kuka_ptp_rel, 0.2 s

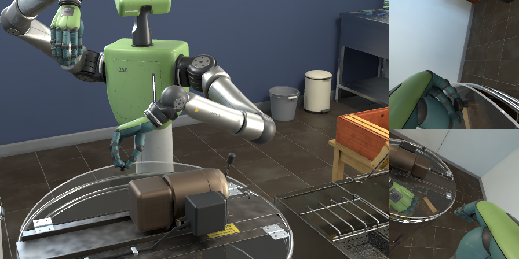R joints 129 20 -82 82 -83 89 -132, 512 0 1399, 0 0 -100, 95 32 0, 96, tips 15 -12 123, 21 106 124, 4 106 125, -13 107 122, -28 104 102. L joints 63 47 -44 103 83 -66 -49, 598 164 1131, 53 -5 -85, -9 99 -12, 8, tips 14 -35 124, 21 -67 126, 4 -49 123, -12 -52 122, -28 -55 109. Camera 1785 757 1737, -89 -29 -36, -30 95 -2

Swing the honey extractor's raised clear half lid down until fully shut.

L: PTP_REL {A1 -0.62, A2 0.03, A3 -0.61, A4 0.83, A5 -1.37, A6 0.44, A7 -0.20}
L: GRIP(0.0)
